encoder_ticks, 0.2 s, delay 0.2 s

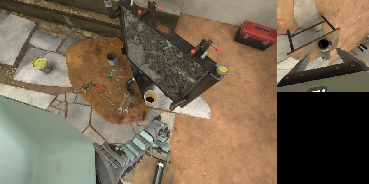R joints -42 1 7 17 -17 -35 -17, 363 -95 286, -13 -73 -68, 84 -44 31, 110. Torso joints 20. Base. Camera 229 55 1322, 6 36 -93, 99 -16 0
1568,2054,2126,2240,1856,1647,1855,110,20,0,0,2048

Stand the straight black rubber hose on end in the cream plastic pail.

1581,2080,2138,2178,1859,1705,1863,88,20,0,0,2048
